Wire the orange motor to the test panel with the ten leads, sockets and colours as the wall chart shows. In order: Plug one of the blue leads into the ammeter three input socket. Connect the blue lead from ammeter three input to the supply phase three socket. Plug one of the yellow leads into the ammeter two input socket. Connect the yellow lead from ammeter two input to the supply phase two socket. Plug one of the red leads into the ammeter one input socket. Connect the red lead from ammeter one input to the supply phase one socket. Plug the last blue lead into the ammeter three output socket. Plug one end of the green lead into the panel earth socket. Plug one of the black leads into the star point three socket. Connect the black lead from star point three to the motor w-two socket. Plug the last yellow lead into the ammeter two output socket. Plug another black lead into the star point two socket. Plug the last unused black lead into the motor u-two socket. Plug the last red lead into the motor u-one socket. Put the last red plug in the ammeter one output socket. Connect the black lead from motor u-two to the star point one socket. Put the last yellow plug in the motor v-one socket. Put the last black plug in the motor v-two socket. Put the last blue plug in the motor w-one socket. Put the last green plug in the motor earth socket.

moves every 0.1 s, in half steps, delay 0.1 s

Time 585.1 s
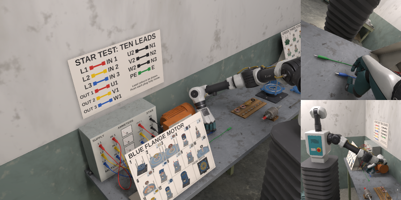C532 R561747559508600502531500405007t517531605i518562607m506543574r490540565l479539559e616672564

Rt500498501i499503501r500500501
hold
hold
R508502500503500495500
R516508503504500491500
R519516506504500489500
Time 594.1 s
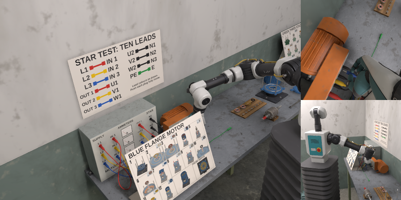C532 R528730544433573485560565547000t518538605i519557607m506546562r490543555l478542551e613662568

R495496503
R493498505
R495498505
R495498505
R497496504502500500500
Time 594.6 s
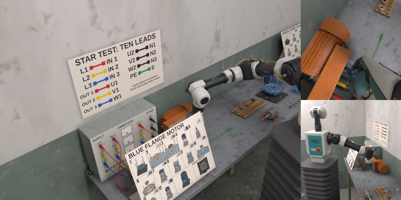C532 R526730546433573485560565547000t518538605i519557607m506546562r490543555l478542551e613662568

R497496504
Rt500509496i502490494
R496498501t501511494i503488492
Rt501513493i503487491
Rt502515492i504485490
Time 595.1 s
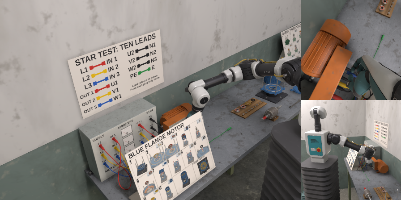C532 R526729546433573485560564547000t518538605i518557607m506546562r490543555l478542551e613662568

Rt502516490i504484489
Rt502517489i504483487
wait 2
R495496505
R492496509
R487496512
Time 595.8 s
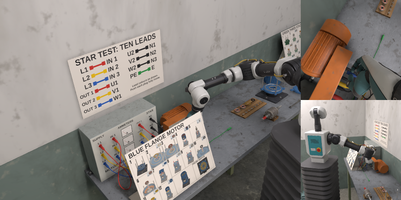C532 R526729547433573485560564547000t518538605i519557607m506546562r490543555l478542551e613663568

R487496514
R487494516
R484494517
R485496515
R485496515i504483489
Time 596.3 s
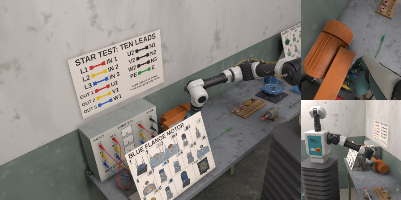C532 R524729548434573485560564547000t515539604i518558607m506546562r490543555l478542551e612663568

hold
R492494509502500498500
hold
hold
R498496500
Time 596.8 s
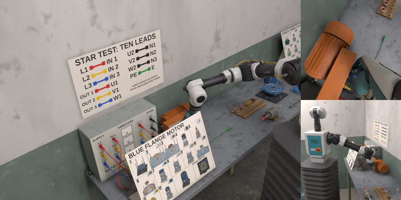C532 R524729549434574485561564547000t515539605i518558607m506546562r490543555l478542551e612664567

R506498493
R506498491
hold
hold
R500498498t503513492i503487492
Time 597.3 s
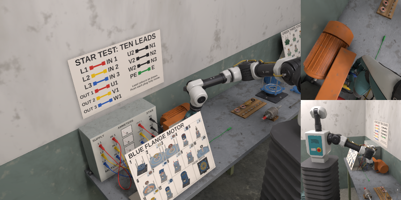C532 R524729549434574486561564547000t516539605i518557607m506546562r490543555l478542551e612663568

Rt501505498i501495498
R507496495t500499500i500501500
R515492487t500496501i500503500
R527488477t499495500i499505499
R533486470t500492500i499507500m500499505r500498504l500498504
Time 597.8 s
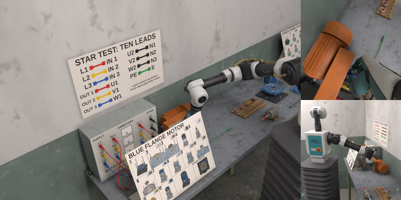C532 R526729548434574486561564547000t517537605i518559607m506546562r490543555l478542551e612662568

R535486466m500499506r500499503l500499503
R534488466t501496501m500498508r500498507l501498506
R528492471m500499507r500499503
R521494478r500497504l500500503
R513494484m500500503r500499503l500500502
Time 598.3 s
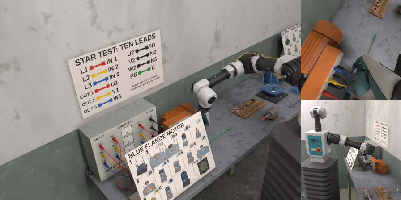C532 R534727540434574486561564547010t517529606i517565607m506543571r490541562l479540556e613654571

R509496487m500500502r500499503l500500502
hold
Rr500500502
Rr500501501l501499501
Ri500499500r500501501
hold
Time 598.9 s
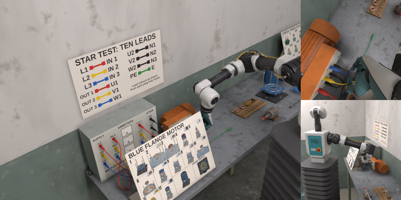C532 R536726538434574486561564547010t517529606i517566608m506543574r490540566l479539560e613652572

hold
R506498501498506498500
R515500505499512494500
R525504509501520486500
R531506510500526482500
R534506513500532480500
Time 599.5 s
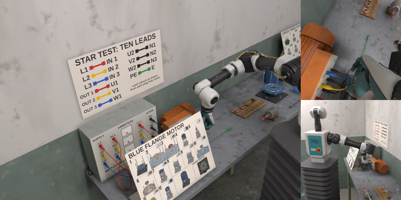C532 R540727540438578492570560540010t517529606i518565608m506543574r490540566l479539560e613652572

R536506514500532480500
R536508514498532481500
R536508514500532482500
R538508514500532480500
R536508512498530481500
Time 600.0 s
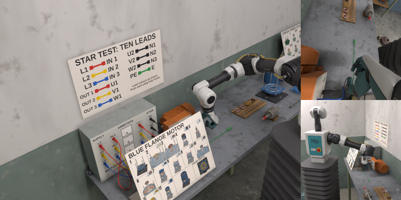C532 R550730545452588507587546517010t517529606i518565608m506543574r490540566l479539560e614656571

R536508514500530482500
R536508515500532482500
R536510514500532482500
R536510514500532482500
R534510513500532482500
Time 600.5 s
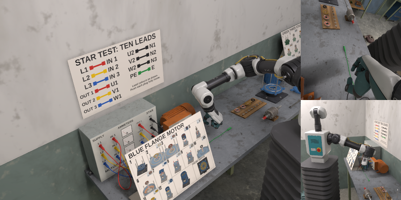C532 R560733550471594517595531490010t517529606i518565608m506543574r490540566l479539560e615658570

R534510513499532484500
R534510513499534484500
R534510513499534484500
R534512513499532484500
R534512513499532484500
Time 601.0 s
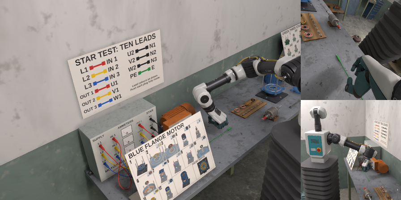C532 R570737554492597522591516462010t517529606i518565608m506543574r490540566l479539560e617660570

R534512513501534484500
R534512513501534484500
R532512513501534486500
R532514513501532486500
R528520512503530486500
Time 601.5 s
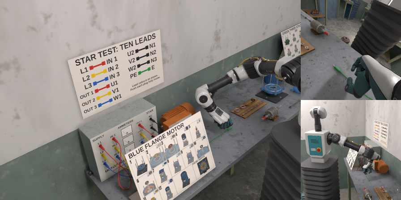C532 R579741558512597521577504436010t517529606i518565608m506543574r490540566l479539560e619661570

R523526509502524490500
R516526503501516494500
R506520499
hold
R498500498
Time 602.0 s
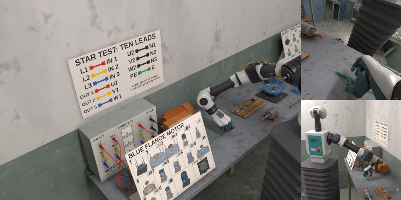C532 R584747559522596519566500425010t517529606i518565608m506543574r490540566l479539560e622667568

hold
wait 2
R513500509
R523506517
R530516523500500498500
R526524522
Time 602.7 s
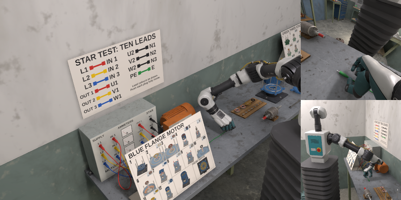C532 R586748561521596520566500425010t517529606i518565608m506543574r490540566l479539560e623665569

R518526514
R507524504
R501518496
R499510496500498500500
hold
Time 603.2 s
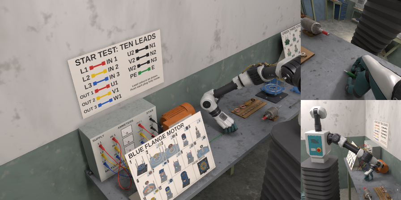C532 R590755564522596520566500425010t517529606i518565608m506543574r490540566l479539560e624669567

hold
Rt499505501i500496501
hold
Ri500495500
Ri501495500
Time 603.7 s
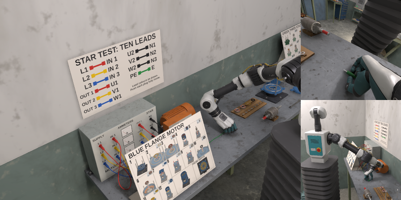C532 R590755564522596519567500426005t518532606i518562608m506543574r490540566l479539560e624670567

Ri501495500
R500502498t500498500i501495500
Rt499496500i500495500
Rt500499500i499500500
Rt500508497i501495497m500500499r500500499l500500499
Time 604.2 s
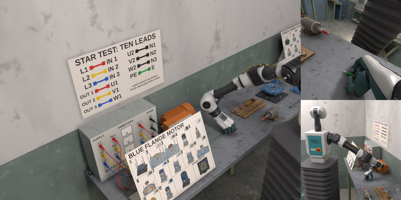C532 R590755564522596519567500426003t518532605i519555607m506543574r490540566l479539560e624670567

Rt502516493i503489492m500500497r500500497l500500497
Rt502520490i504484489l501500497
Rm500500497r500500497
Rt502518490i504483489m500500497r500500497l501501497
Rm500500497
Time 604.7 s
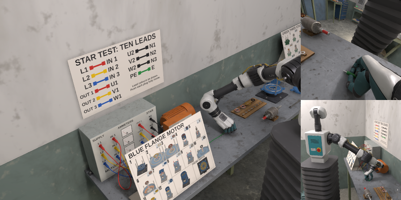C532 R590755564522596519567500426000t518536605i519555606m507543571r490540563l479539557e624670567

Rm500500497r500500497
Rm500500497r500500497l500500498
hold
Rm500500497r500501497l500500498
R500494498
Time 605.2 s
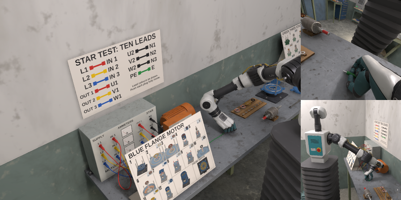C532 R590755564522596519567500426000t518536605i519555607m507543566r490540559l479540553e624670567

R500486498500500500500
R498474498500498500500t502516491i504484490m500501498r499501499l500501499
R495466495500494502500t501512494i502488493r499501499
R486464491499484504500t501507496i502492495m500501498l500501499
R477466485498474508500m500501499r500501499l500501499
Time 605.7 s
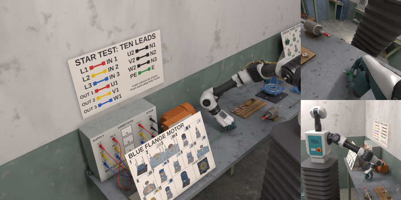C532 R589751564521596520569500428000t518536605i520555608m507544563r490541556l479541551e624666569

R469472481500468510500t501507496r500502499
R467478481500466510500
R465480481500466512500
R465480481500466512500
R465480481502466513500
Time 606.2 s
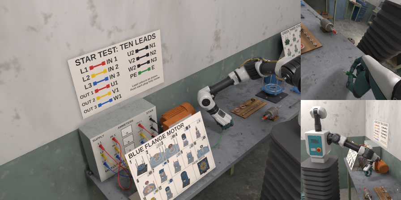C532 R580745560505597523587507451000t518536605i520555607m507545562r490543556l478542551e621662570

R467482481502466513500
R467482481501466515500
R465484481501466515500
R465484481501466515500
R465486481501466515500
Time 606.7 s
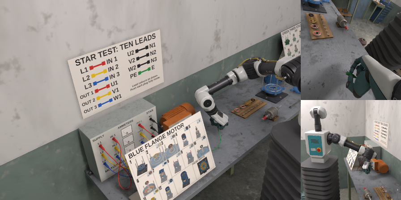C532 R571741556486596523596519480000t518536605i520555607m507545562r490543556l478542551e619661570

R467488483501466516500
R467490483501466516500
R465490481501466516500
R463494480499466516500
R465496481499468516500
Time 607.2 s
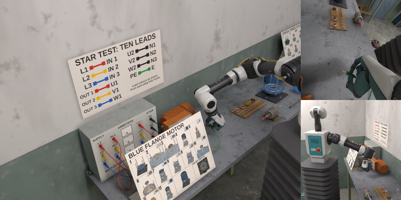C532 R561739551466593516594533509000t518536605i520555607m507545562r490543556l478542551e617661570

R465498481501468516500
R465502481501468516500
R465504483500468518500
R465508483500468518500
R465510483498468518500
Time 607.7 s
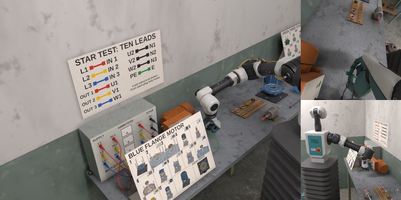C532 R551739547449586503581546535000t518536605i520555607m507545562r490543556l478542551e618662569

R469510481499472516500
R475508485499478514500
R482504488500484510500t502508496
R489502494499490506500
hold
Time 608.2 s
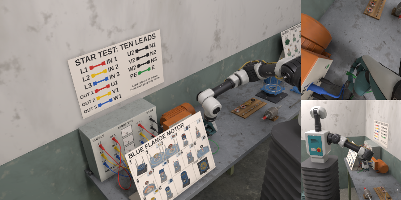C532 R544742543440580491566555551000t518536605i520555607m507545562r490543556l478542551e619665569

R498498498
hold
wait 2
R488498510
R475500521500502498500
R472500525
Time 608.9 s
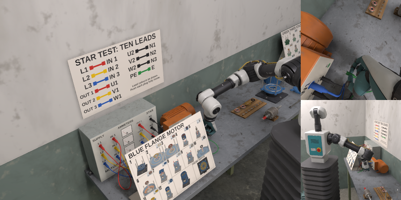C532 R543742544440579490566556551000t518536605i520555607m507545562r490543556l478542551e619665569

R477500522500502498500
R482498517500502498500
R485498511500502498500
R491498506
R493498503502502500500
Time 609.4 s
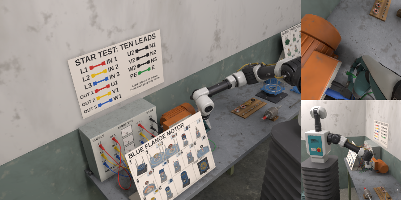C532 R537743549442581491568555549000t518536605i520555607m507545562r490543556l478542551e617668567

R498496502
hold
hold
Rt502507497
hold
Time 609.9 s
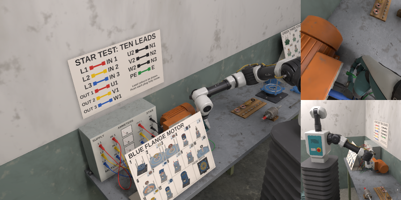C532 R536743550441581492568554549000t518536605i520555607m507545562r490543556l478542551e617669566

hold
R498498500
R496500501
R495498503
R495498503
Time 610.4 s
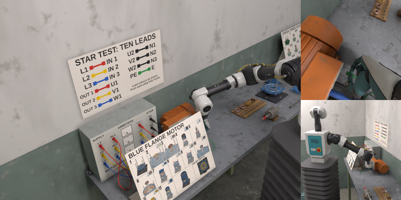C532 R536743551441581492568554549000t519535606i520555607m507545562r490543556l478542551e616669566

R495496505
R495496505
R495494505
R497494505498500500500
R497492504
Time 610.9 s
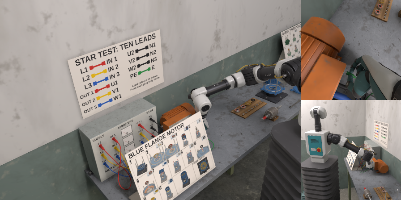C532 R535743552441581492568554549000t519536606i520555607m507545562r490543556l478542551e616669566

R497492504t503510496i501490494
R497494504t503512494i501488492
Rt503514493i502487491
Rt503516491i503485490
Rt503518490i503484488
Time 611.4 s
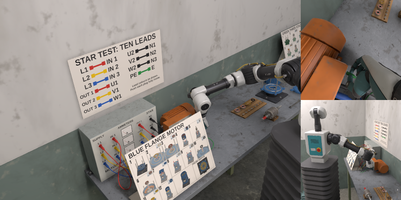C532 R534742553442581491568555549000t519536606i519555607m507545562r490543556l478542551e616668567

Rt504519489i504483488
hold
hold
R497498505
R494496511
R489496514
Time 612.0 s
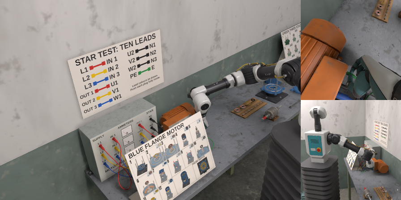C532 R534742553442581491568555549000t518536606i519555608m507545562r490543556l478542551e616668567

R487496516502498500500
R486496518
R484496519504498501500
R484496519504498501500
R487496512502496500500
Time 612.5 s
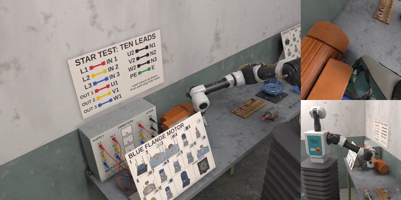C532 R533742555442581491567554550000t517537605i519555608m507545562r490543556l478542551e615668566

R489496512t503518489i504482487
hold
hold
hold
hold
R498496500
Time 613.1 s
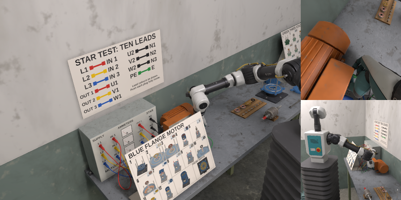C532 R533742556442581490567554551000t516537605i519555608m507545562r490543556l478542551e615668566

R504498491
R504498489
R504498491500500500500t503516490i504483488
R504496493t502513492i503486490
Rt502515491i503485489
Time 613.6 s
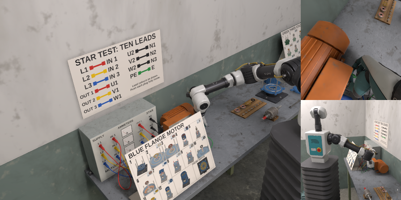C532 R533742555441580491566554551000t517536606i519555608m507545562r490543556l478542551e615667567

Rt502517489i504483487
Rt502518488
Ri504482486
R501498496t501510495i502490494
R500498498t501500500i500499500
R503496495t500498500i500502500
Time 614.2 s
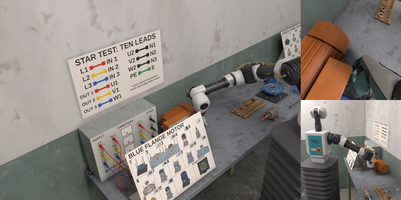C532 R533742555441580491566554551000t518536606i519555608m507545562r490543556l478542551e615667567

R510492490t500495501i499504500
R519490479t499492500i498510499m500499503r500499502l500499501
R528486473i498509499m500499506r500496503l501498505
R533486468t500497500i499506499r500499505l500499504
R533486468i500501500m500500506r500499504l501498504
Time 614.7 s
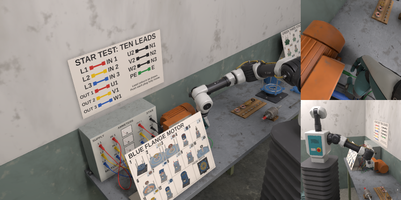C532 R537740552441580491566554551010t518529606i518564608m507544565r490542557l478540552e616664569

R531490470t500501500m500500506r500500506l500499504
R524492474r500499505l501499504
R516494481m500500503r500500504
R511494486r500500502
R506496491l500500501
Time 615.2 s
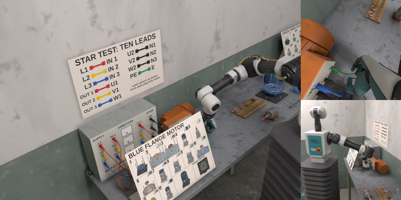C532 R544738545441580491566554551011t518529606i518565608m507544573r490540565l479539559e617659571

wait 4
Rm500500501
hold
hold
R508496502504502499500
R518492510511504498500
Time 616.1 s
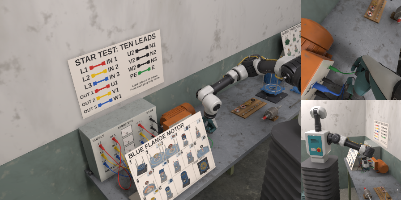C532 R544738544441580491566554551010t518529606i518565608m507544574r490540566l479539559e617658571

R532488521521508498500
R543486531529512498500
R550486537533514499500
R555486542535516499500
R558490547535518499500
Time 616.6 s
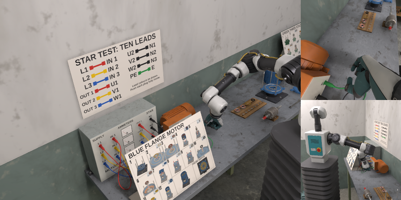C532 R555736553443581514572541556010t518529606i518565608m507544574r490540566l479539560e617653572

R557492549533518499500
R559494551533520501500
R557496550532520503500
R550496545528518504500
R541496537522514502500
